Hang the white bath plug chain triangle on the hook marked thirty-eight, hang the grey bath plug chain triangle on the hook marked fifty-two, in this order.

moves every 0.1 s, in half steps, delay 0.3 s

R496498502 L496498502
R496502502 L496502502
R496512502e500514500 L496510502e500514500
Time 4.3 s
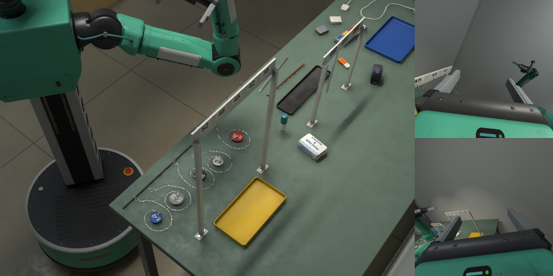C552 R355687421594506467467515407110e271768425 L474691499462506408412466534110e504779554

R496524502e502528499 L497522503e501524502
R496534502e502538499 L496534502e501536502
R497542503e501546502 L496544502e497546499
R497550503e497554503 L496550502e496554495
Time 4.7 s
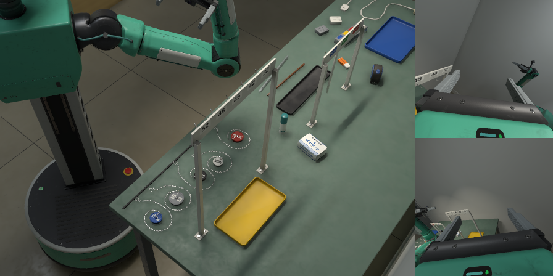C552 R355689421594506467467515407110e271770425 L474693499462506408412466534110e504780554

R496550502e497552503 L497548503e496552495
R496542502e500544500 L497540503e499542498
R497540503e500544500 L496540502e500542500
R497542503e500546500 L496542502e500544500
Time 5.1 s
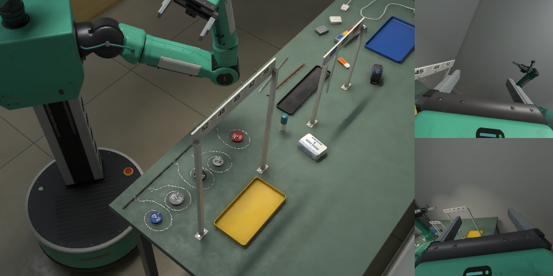C552 R355699421594506467467515407110e271779425 L474703499462506408412466534110e504790553

R496542502e500546500 L496542502e500544500
R496540502e502544499 L497540503e501542502
R496540502e502544499 L497538503e501542502
R497542503e501546502 L497542503e500544500
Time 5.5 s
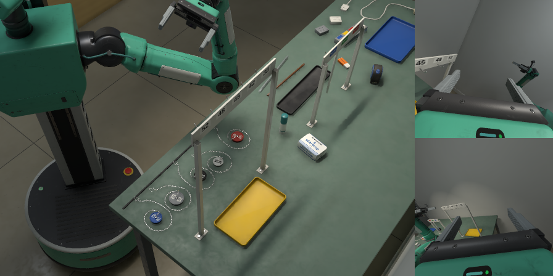C552 R355709421594506467467515407110e271789426 L474713499462506408412466534110e504800553

R496540502e500544500 L496540502e500542500
R496542502e500546500 L496540502e500544500
R496542502e500546500 L496540502e500542500
R497540503e502544499 L496540502e500542500
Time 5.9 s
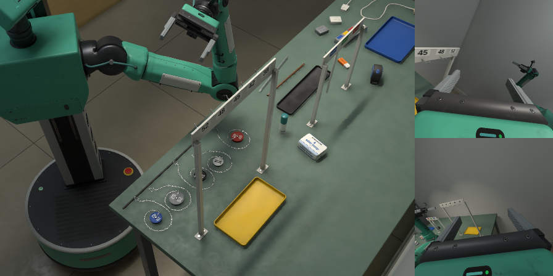C552 R355718421594506467467515407110e271798426 L474722499462506408412466534110e504809553

R497534503e502538499 L496534502e502538504
R496526502e503530497 L497526503e505528507
R496516502e503520497 L497514503e504516505
hold
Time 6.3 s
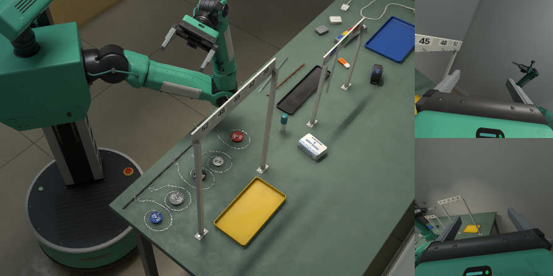C552 R355727421594506467467515407110e271807426 L474731499462506408412466534110e504818553

L496498502
hold
hold
hold
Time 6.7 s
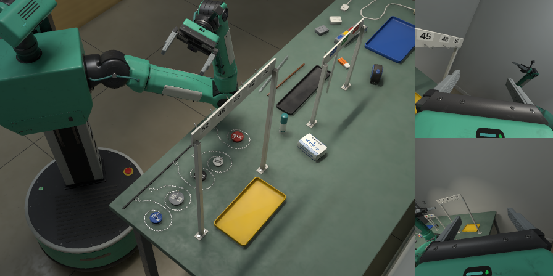C552 R355729421594506467467515407110e271811425 L474733499462506408412466534110e505821554

hold
L495500498501500497500
L491500493501500493500
L487502486502502488500
L482504479503502486500e504488494
L479508472506502482500e507482495
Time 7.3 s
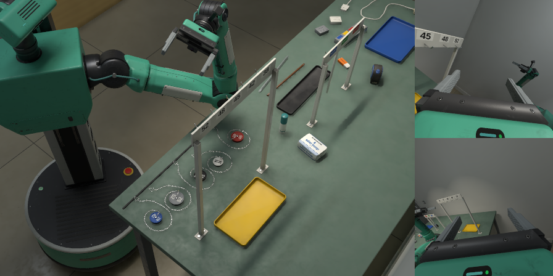C552 R355730421594506467467515407110e271811425 L474734498462507408412466534110e505821554

L474510465505504476500e508476503
L473516462505504472500e508476503
L471520458506506469500e508470503
L470526454509506466500e509462507
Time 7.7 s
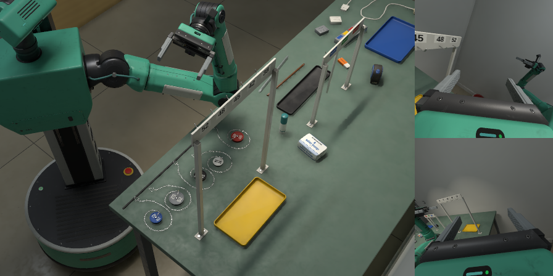C552 R355730421594506467467515407110e271811425 L471735494462513409410474534110e506818554

L469534452510508463500e509460505
L470540454511508460500e509460507
L472548453513510458500e508454514
L477556456514512455500e507454517
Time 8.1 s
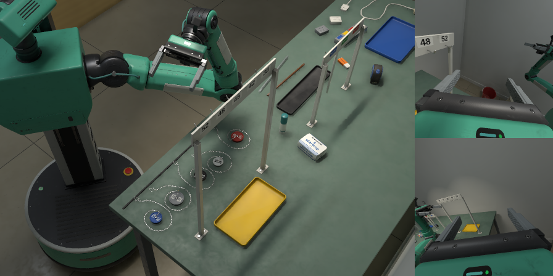C552 R355730421594506467467515407110e271811425 L465739484463527411407493537110e508811555

L483564459515512454500e506454519
L487572464515514454500e504456520
L494578470517516454500e502450525
L501584478520516455500e501450528
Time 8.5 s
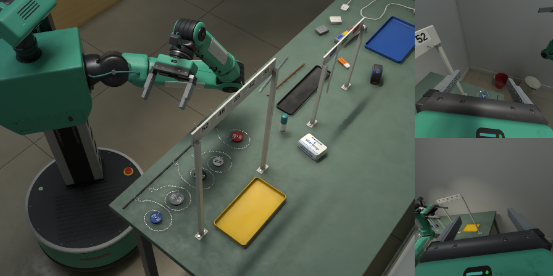C552 R355730421594506467467515407110e271811425 L460750473468546417412518544110e509802558

L510590487522518456500
L516594497523520458500e498456536
L525596507525520461500e494462537
L529598518526520463500e494460537
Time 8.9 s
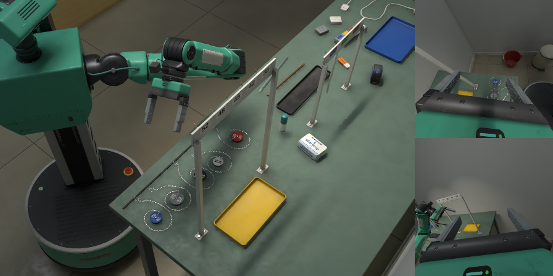C552 R355730421594506467467515407110e271811425 L459767466479566428428539557110e510792563

L534598529525520468500e490462543
L538594538526520469500e489472541
L540592548526520474500e486476539
L539592555528520479500e486480539
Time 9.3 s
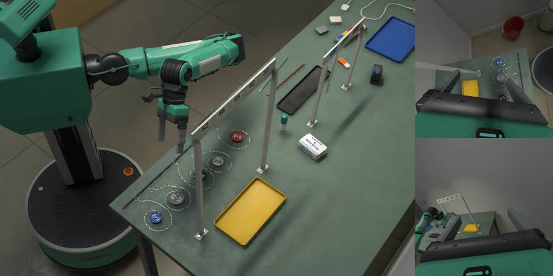C552 R355730421594506467467515407110e271811425 L464788466491582444450545574110e509782571

L537586561527520482500e485486537
L532582565526520485500e484488535
L527576569526520489500e484488539
L525570570525518492500e484488539
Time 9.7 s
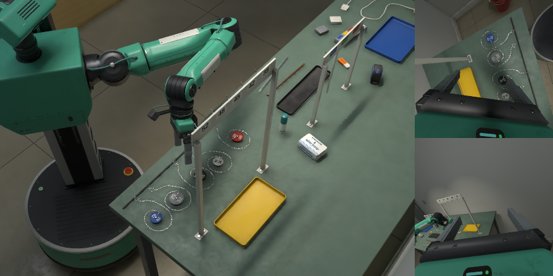C552 R355730421594506467467515407110e271811425 L473808475501592462471537588110e505775582

L521564569522516495500e483492537
L514558568521514498500e484494535
L508552566518514501500e483494531
L506546560516512502500e486500528
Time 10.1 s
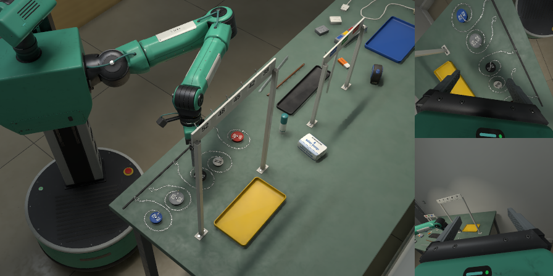C552 R355730421594506467467515407110e271811425 L479825489505598479487522597110e501772591

L504538555513512501500e487502525
L501532548512510502500e489502520
L498528542510508502500e490502517
L497522534507506501500e492502512
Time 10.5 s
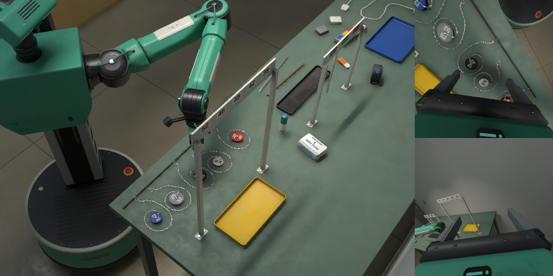C552 R355730421594506467467515407110e271811425 L482837503503600491498509600110e497771598

L496516526505504502500e495500509
L496508517e496500502
L497502508503502501500e501500502
Le503500497
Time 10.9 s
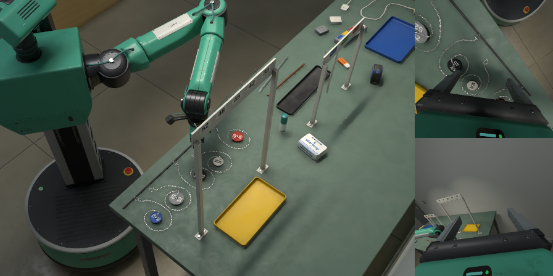C552 R355730421594506467467515407110e271811425 L483844511502600498504502600110e494771603

hold
hold
hold
hold
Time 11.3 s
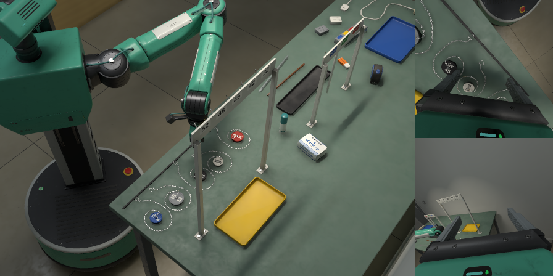C552 R355730421594506467467515407110e271811425 L482845514501600500506500600110e494771604

L497496503
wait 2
L496498502
hold
L498498501500498500460
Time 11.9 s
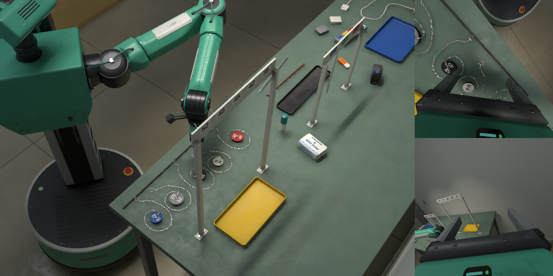C552 R355730421594506467467515407110e271811425 L482845514501600500506500600110e493770604

L496502500499492498460
L492510497499486498460
L489520494498474501460
L485526491498464501460
L485528491499462498476
L486526493499466498500
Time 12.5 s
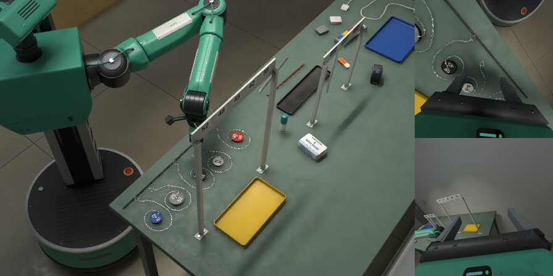C552 R355730421594506467467515407110e271811425 L481846513501600500500500600070e494770603

L490526496500480500500
L493522499e509512492
L496512502
hold
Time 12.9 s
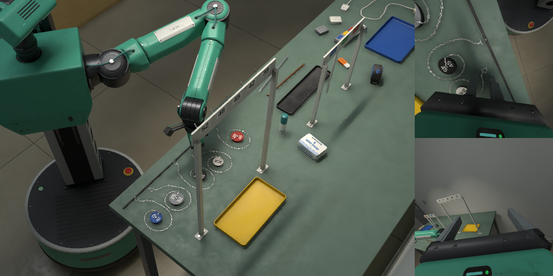C552 R355730421594506467467515407110e271811425 L479852511501600500474501597025e497771599

hold
R496498502
L498500501
L500502500
L500506500
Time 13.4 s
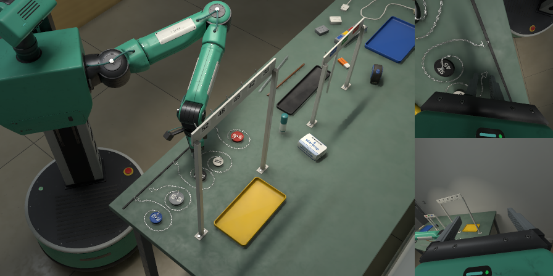C552 R355730421594506467467515407110e271811425 L478856511501600500472500596025e498773598

L500506500
L498506501
L498506501499498498500
L498508501
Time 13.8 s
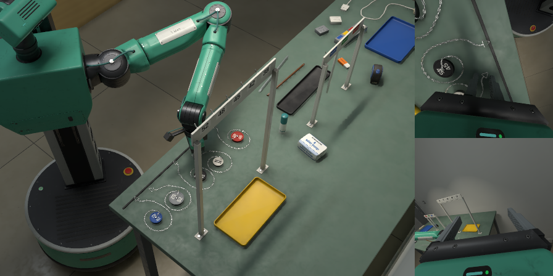C552 R355730421594506467467515407110e271811425 L479857511501600500472500596025e498773597

L498508501
L498508501
L499506503
L498498501
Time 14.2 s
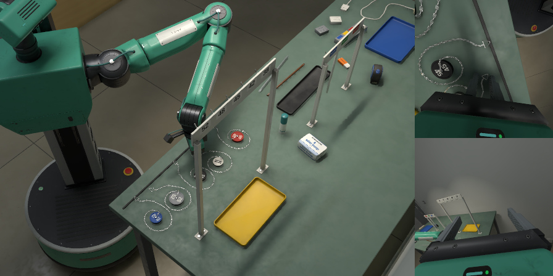C552 R355730421594506467467515407110e271811425 L479859511502600500471501596025e498773596

hold
hold
hold
hold
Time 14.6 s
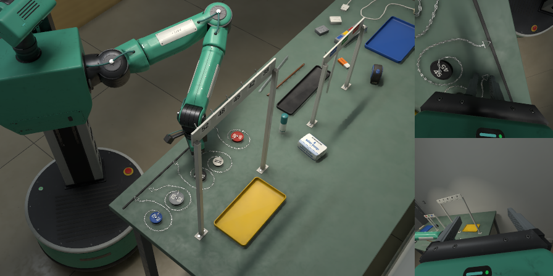C552 R355730421594506467467515407110e271811425 L479859511502600500471501596025e499773596

hold
L499502503
L499506503500500500497
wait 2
L498506501500500500497
hold
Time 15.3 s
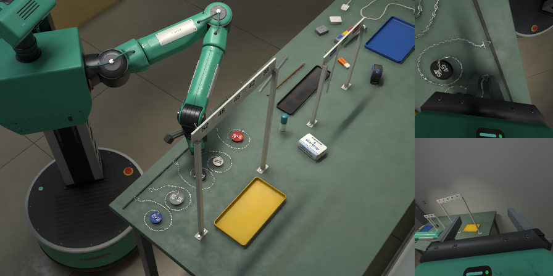C552 R355730421594506467467515407110e271811425 L478859511501600500471501596023e499773596

L500506500500500500497
hold
L499506503499500498497
hold
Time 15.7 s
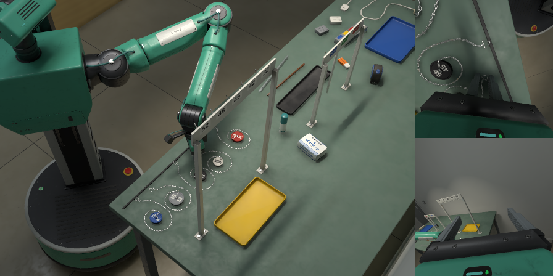C552 R355730421594506467467515407110e271811425 L478859511501600500471501596021e499773596

L499506503500500500497
hold
hold
hold
